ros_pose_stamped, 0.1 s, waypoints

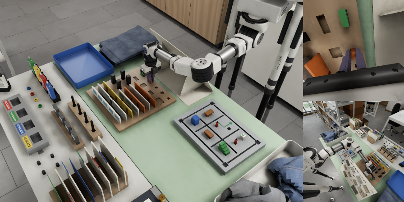R 530 -398 34, 0 0 -100, -97 24 0, 14. Base. Camera 1493 402 1138, -54 -45 -71, -64 77 0
pose: {position: {x: 0.5296, y: -0.3984, z: 0.0344}, orientation: {x: 0.617, y: -0.787, z: 0.002, w: 0.001}}
gripper: {position: 0.0135}
base: {forward: 0.0000, left: 0.0000, turn_left: 0.000}

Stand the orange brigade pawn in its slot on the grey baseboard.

pose: {position: {x: 0.5296, y: -0.3984, z: 0.0544}, orientation: {x: 0.617, y: -0.787, z: 0.002, w: 0.001}}
gripper: {position: 0.0004}
base: {forward: -0.0005, left: -0.0001, turn_left: 0.000}
